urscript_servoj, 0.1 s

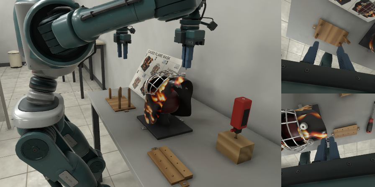R joints 112 43 -102 100 106 -91 49, 460 -194 325, 0 -1 -100, 11 -99 1, 8. L joints 115 75 -109 128 -82 90 -111, 345 300 271, 1 0 -100, 30 -95 0, 46. Torso joints 403. Base. Camera 66 -847 489, 30 89 -35, 95 -32 2
servoj([1.9604, 0.7556, -1.7836, 1.7481, 1.8497, -1.5855, 0.8557]) # right
rq_move(237) # right
servoj([2.0073, 1.3076, -1.8984, 2.2299, -1.4317, 1.5733, -1.9310]) # left
rq_move(148) # left
set_torso([0.403])
set_base([0.000, 0.000, 0.0000])

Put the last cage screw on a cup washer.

servoj([1.9420, 0.6012, -1.7503, 1.6234, 1.8676, -1.5915, 0.8887]) # right
rq_move(255) # right
servoj([2.0076, 1.3079, -1.8980, 2.2296, -1.4308, 1.5733, -1.9316]) # left
set_base([0.000, 0.000, 0.0001])
